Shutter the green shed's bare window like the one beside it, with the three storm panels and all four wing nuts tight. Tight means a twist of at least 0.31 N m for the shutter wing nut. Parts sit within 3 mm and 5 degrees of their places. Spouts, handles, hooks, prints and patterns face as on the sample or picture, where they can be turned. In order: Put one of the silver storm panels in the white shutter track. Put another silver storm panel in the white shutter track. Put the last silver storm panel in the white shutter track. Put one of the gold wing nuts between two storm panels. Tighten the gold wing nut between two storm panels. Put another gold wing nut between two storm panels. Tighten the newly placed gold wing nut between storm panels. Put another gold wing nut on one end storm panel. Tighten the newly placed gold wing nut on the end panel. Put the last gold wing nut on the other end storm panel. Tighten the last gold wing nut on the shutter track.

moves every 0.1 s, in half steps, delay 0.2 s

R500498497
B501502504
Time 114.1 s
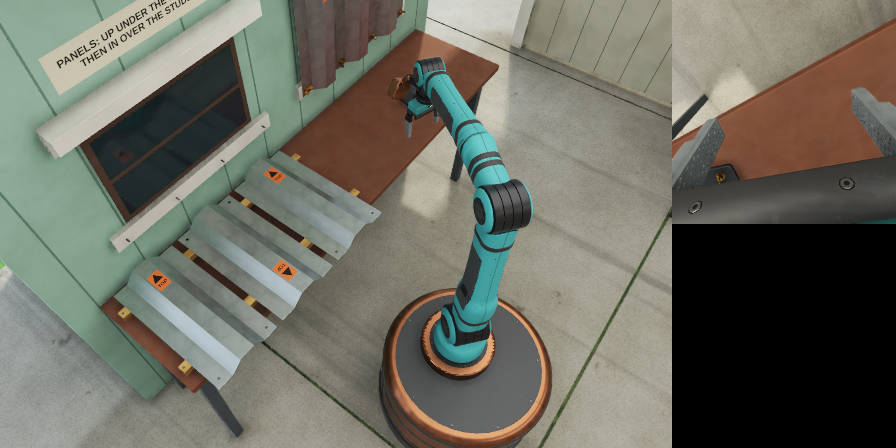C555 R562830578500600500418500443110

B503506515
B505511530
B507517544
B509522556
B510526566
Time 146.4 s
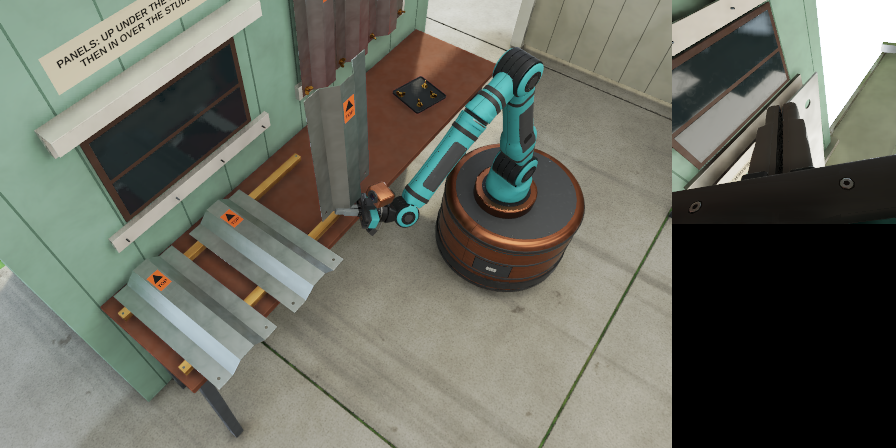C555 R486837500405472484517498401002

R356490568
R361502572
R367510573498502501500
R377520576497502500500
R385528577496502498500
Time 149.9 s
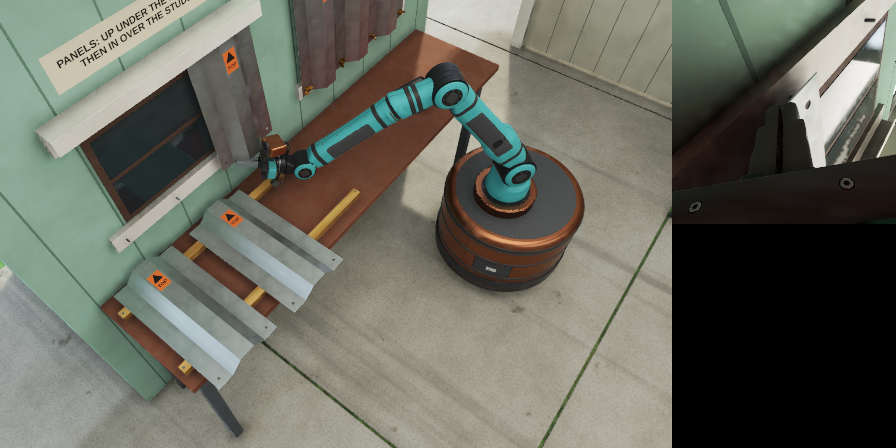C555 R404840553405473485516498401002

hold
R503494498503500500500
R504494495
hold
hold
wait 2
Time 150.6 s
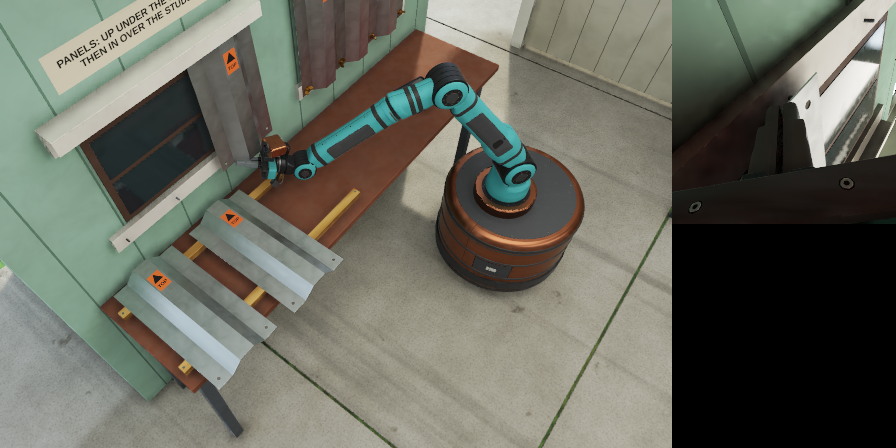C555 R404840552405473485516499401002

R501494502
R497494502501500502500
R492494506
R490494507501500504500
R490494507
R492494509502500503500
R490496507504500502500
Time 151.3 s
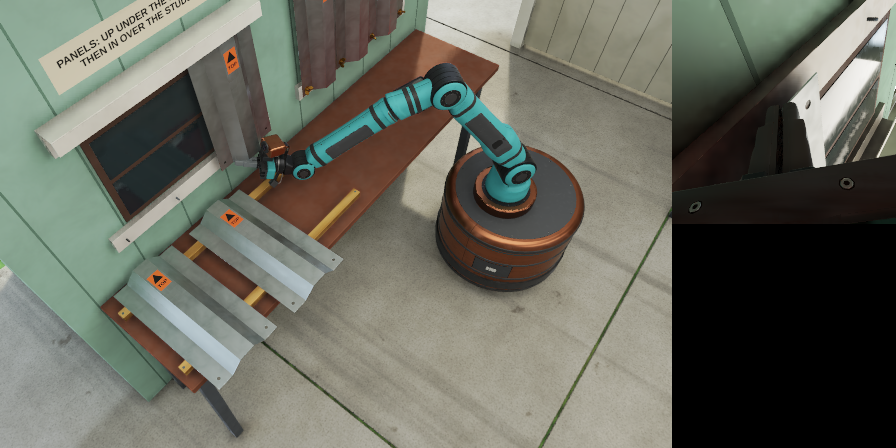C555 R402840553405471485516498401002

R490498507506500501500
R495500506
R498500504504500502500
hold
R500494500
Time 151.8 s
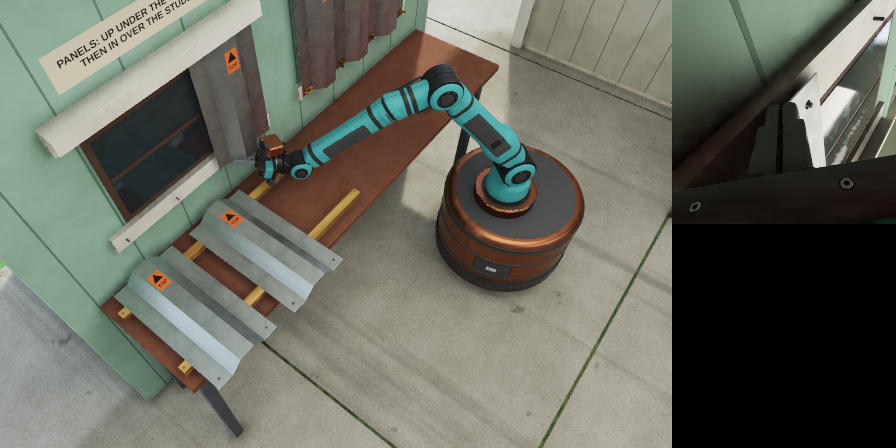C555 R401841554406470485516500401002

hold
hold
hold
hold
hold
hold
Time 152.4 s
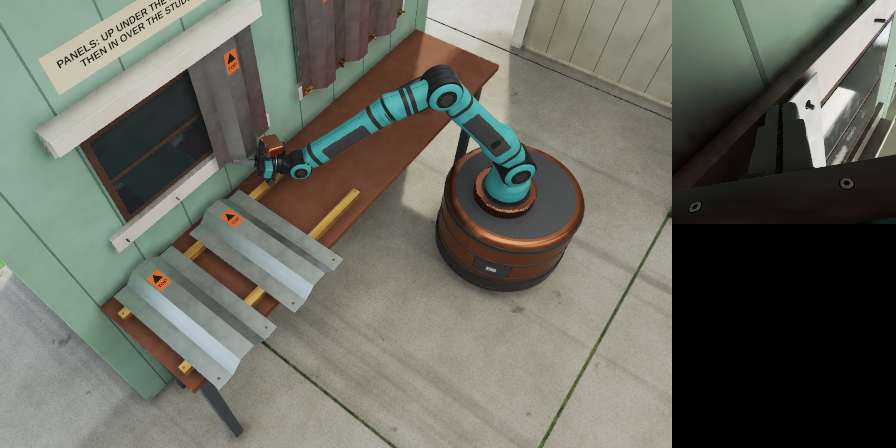C555 R400841555406470484516501401002

hold
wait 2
R504496499500500500510
R504496499500500500507
hold
hold
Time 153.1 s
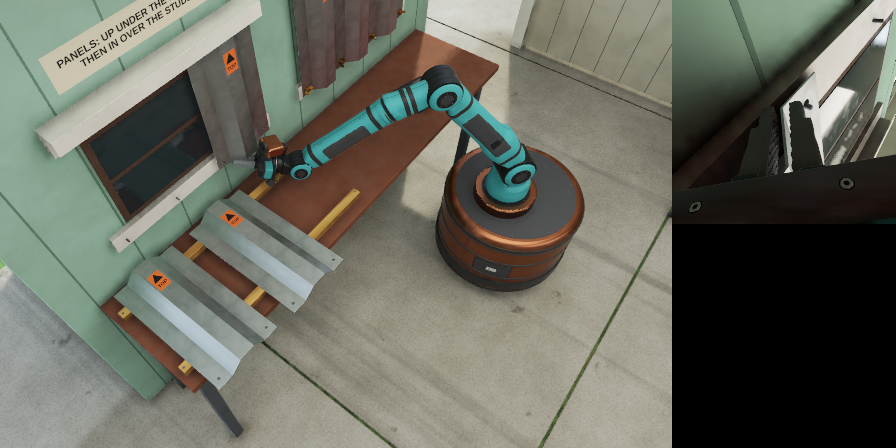C555 R401841554406470484516500401012

R502502499501500494500
R503508498502498489500
R513514498501498482500
R530518503503500478500
R552518506505500474500
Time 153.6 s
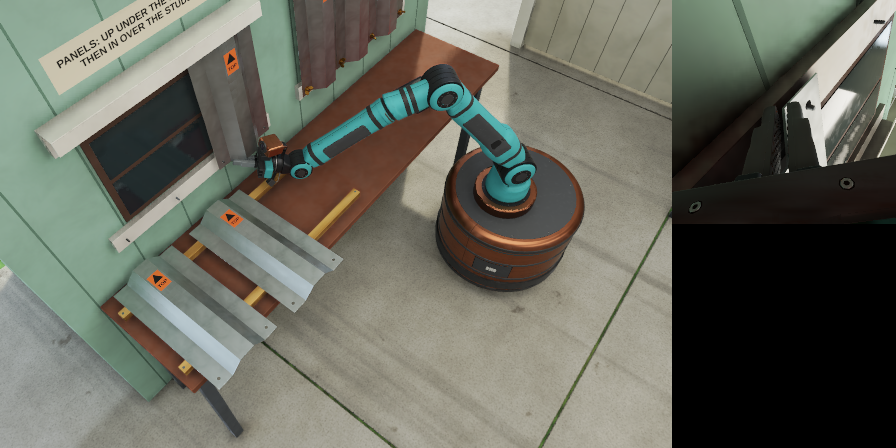C555 R401841555405472484517500401008

R572518509506500471500
R590514510505500474500
R603510510503500478500
R611498511502498483506
R613482510503492488500
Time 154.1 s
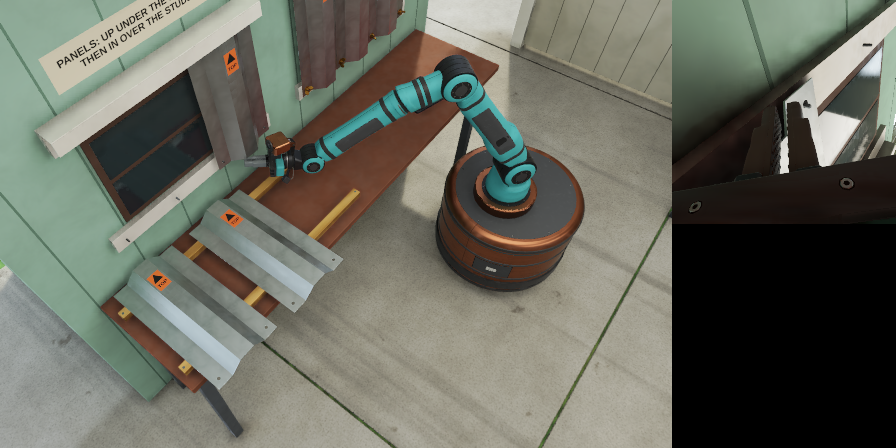C555 R412845556402488483517500401008

R610462510503484490515
R606442510503478490500
R594434509503474490506
R579438508502476493500
R555454503501482494500
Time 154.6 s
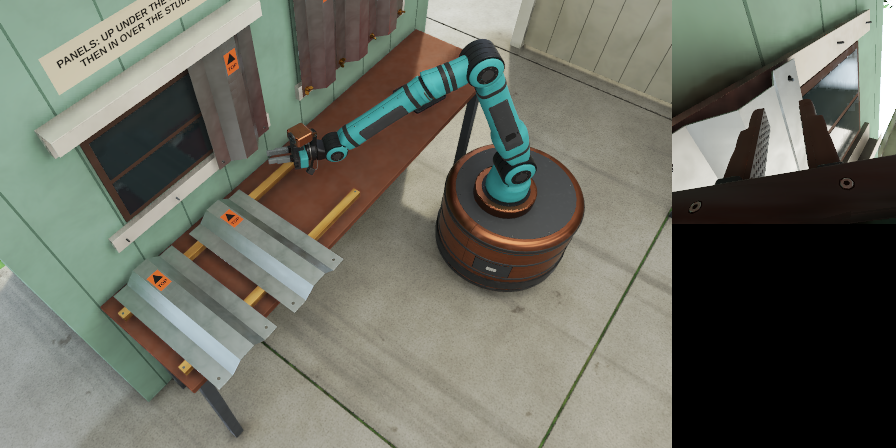C555 R432841558403496476524500403033

R533472500
hold
hold
hold
R503496500
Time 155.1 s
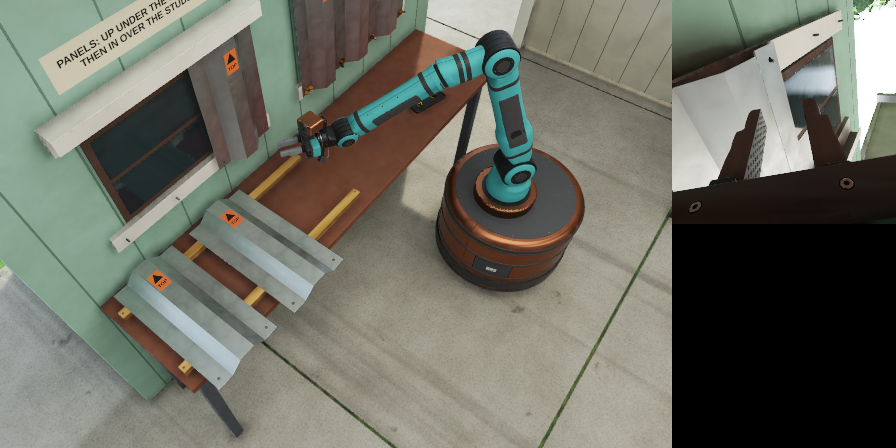C555 R441834558406500467533499406033

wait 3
B505502500
B513506500
B523511500
R500500497 B532516500
B541520500
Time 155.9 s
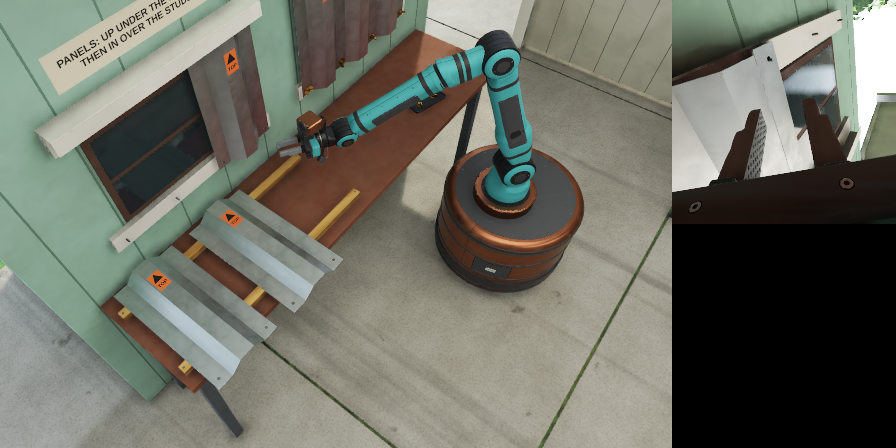C555 R439833557406499467533499406033

B549523500
B555526500
B559528499
B562530499
B564531500
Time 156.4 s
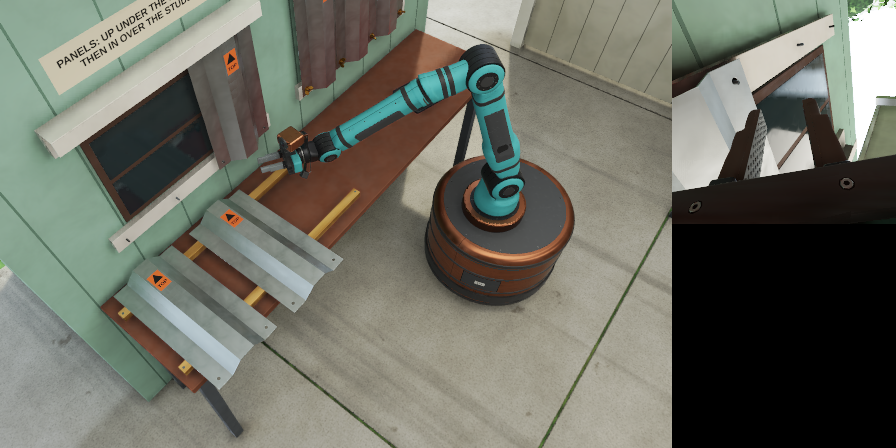C555 R423834539406500467533499406033

B565531500
B564531500
B561529500
B556527500
B551524500
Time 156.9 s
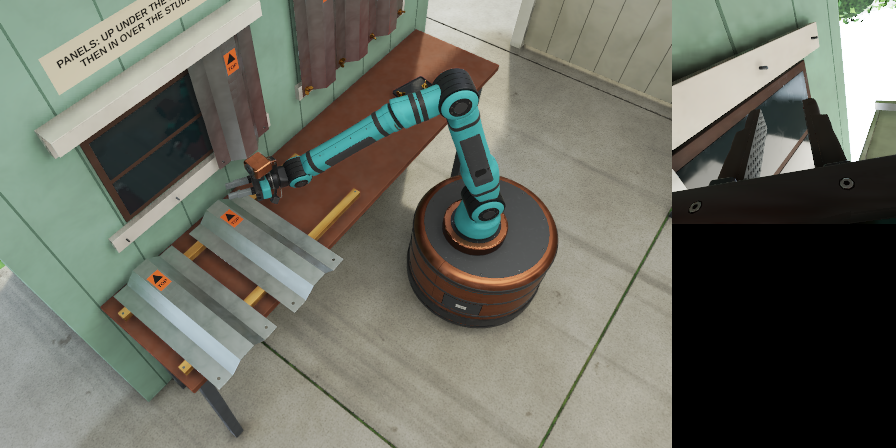C555 R400834512406500467533499406033

B544521500
B536518500
B527513500
B518509500
hold
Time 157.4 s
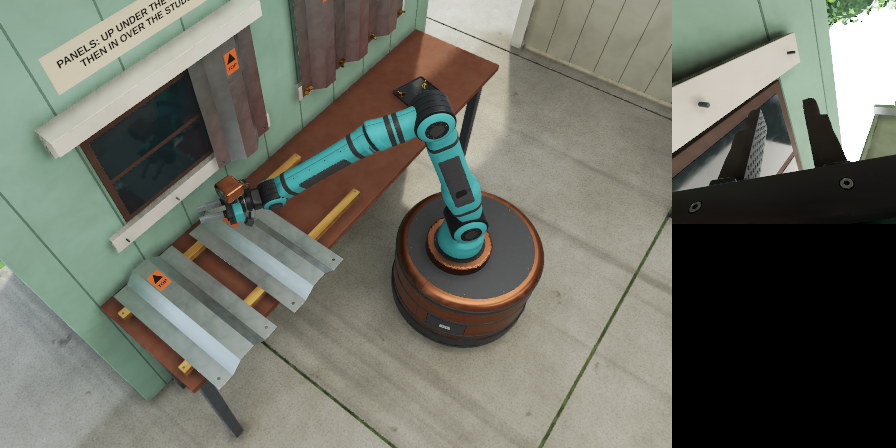C555 R382834490406500467533499406033

hold
hold
hold
hold
hold
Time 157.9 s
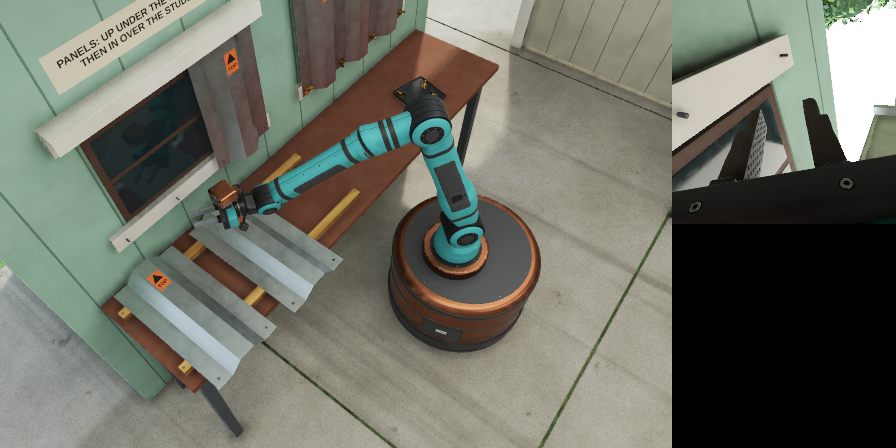C555 R379833487406499467533499406033

hold
R505484496498502501500
R509468488494504502503
R516436478486508505500
R525406466478512507508
R537376452466516508500
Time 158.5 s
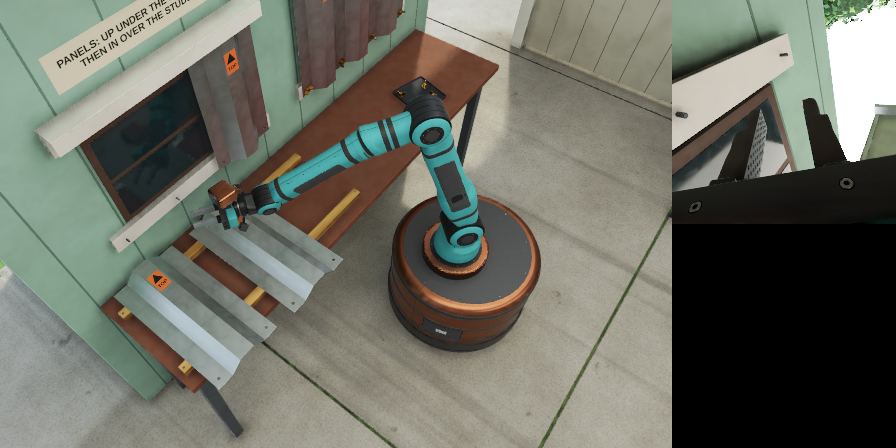C555 R379831486405499468532498405036

R547360439456520505505
R556362425447522500500
R564378412441524492506
R566412398437522483500
R567444387435518474505
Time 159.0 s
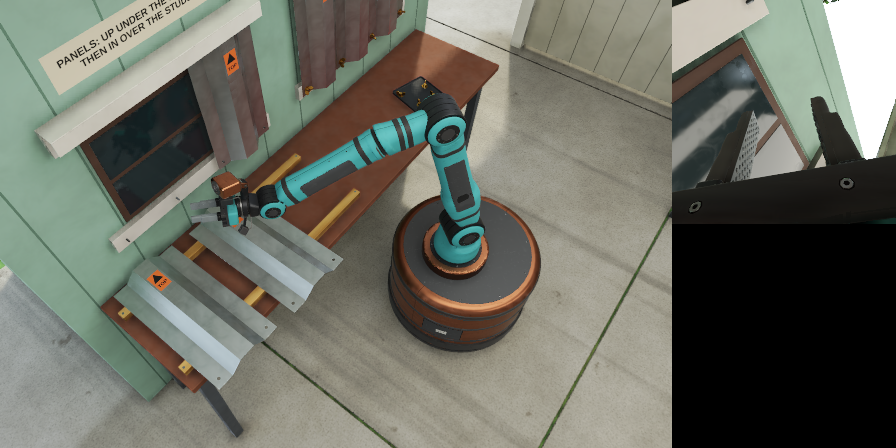C555 R385811477403490479523479405046

R569480373436512465500
R571508361440508460504
R571540351446504455500
R564564346451500455504
R559584345457496453500
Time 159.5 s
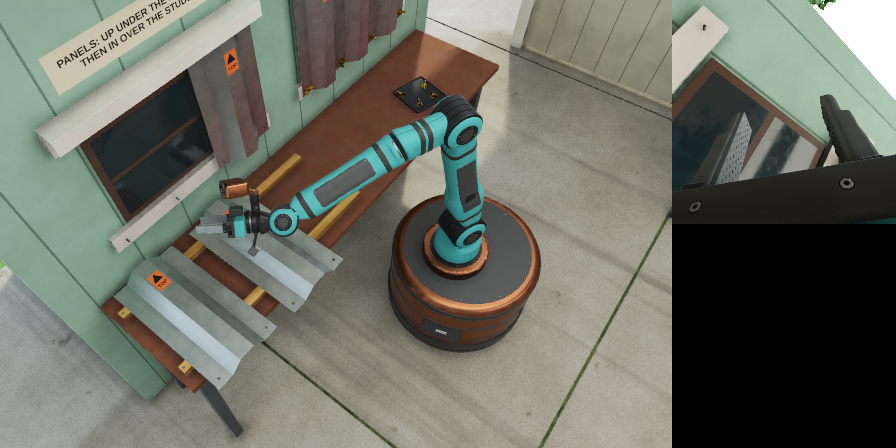C555 R397800456400500493506440420061

R556598348462494453500
R554604352469492456500
R554612356473492458505
R554614359476492458500
R556616362479492458500
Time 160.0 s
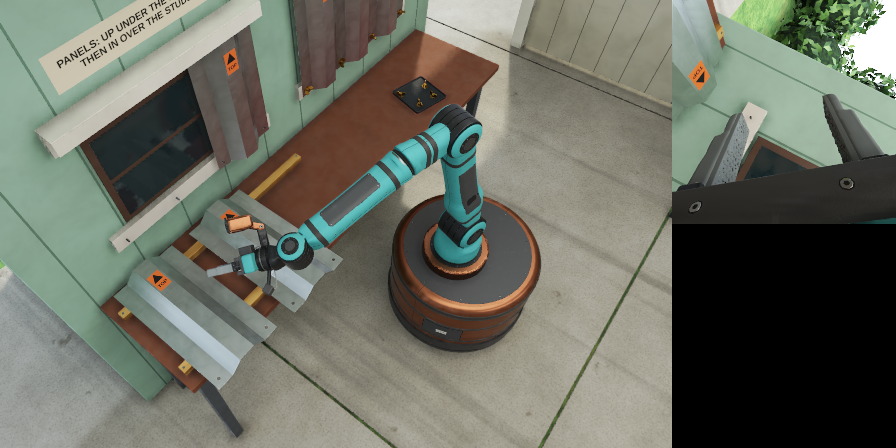C555 R408816427404527488485421441065

R558618364481492459500
R562620366483492460505
R564620369484492462500
R565618373485492464500
R564610386486492465500
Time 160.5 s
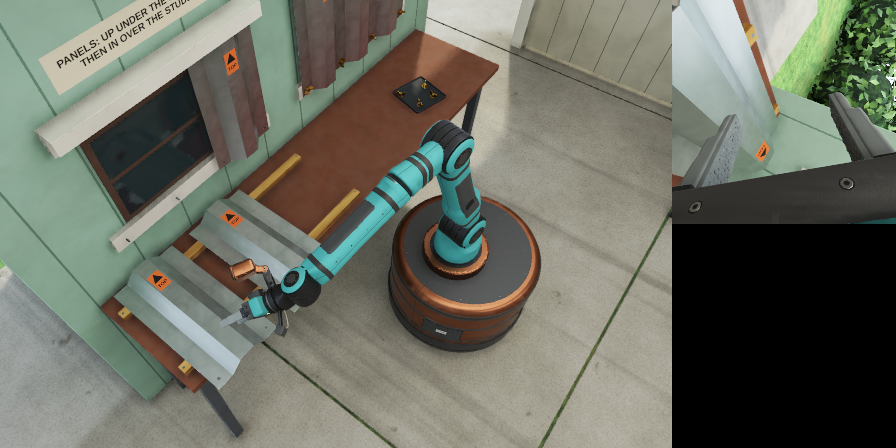C555 R419841397417551477464420452075

R558600401488494471500
R546574425490494477500
R533552447494496485503
R521528472
R512512486498498494500
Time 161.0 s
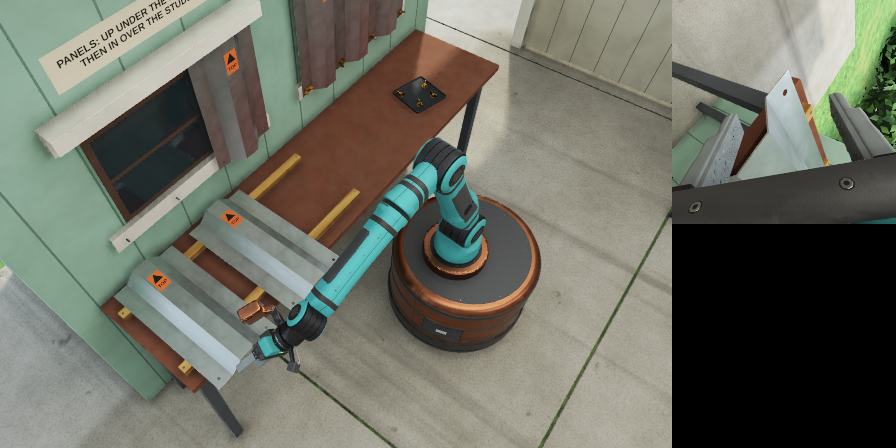C555 R429860378428563470452424456075

hold
hold
hold
hold
hold
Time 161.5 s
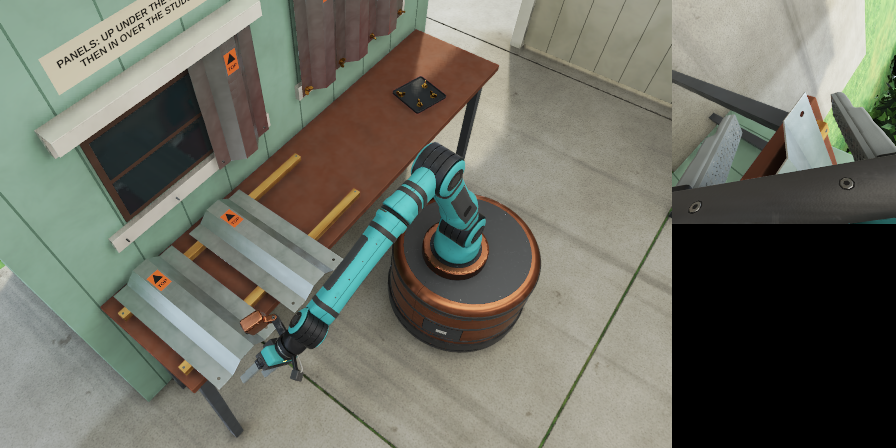C555 R432863374432566468449426457078

hold
hold
hold
R499498506
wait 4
R483512508502496503480
R465530514505492506460
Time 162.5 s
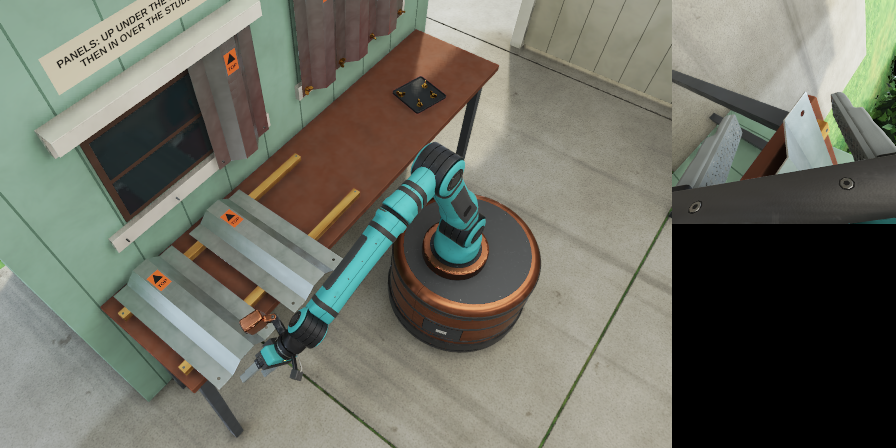C555 R431864374432566468449426457078

R442550519507486510463
R430558523508484511481
R430550527507486510500
R439536529
R449520529
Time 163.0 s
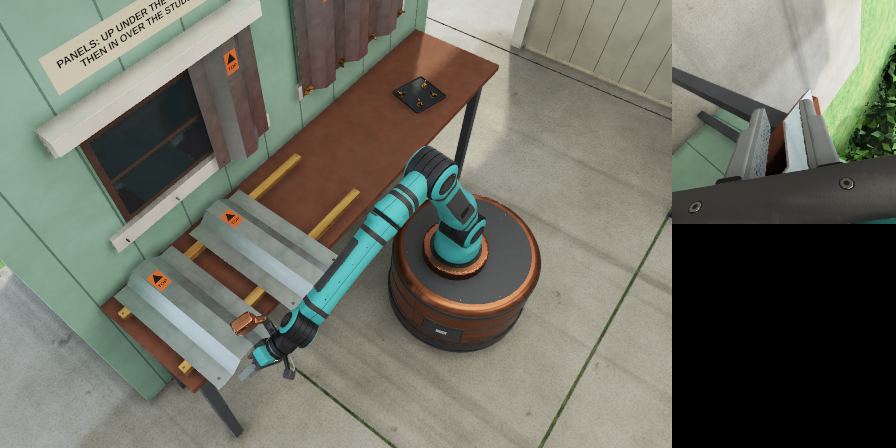C555 R423871377431564466455426450026

R459510526501498502500
R472504519
hold
hold
hold
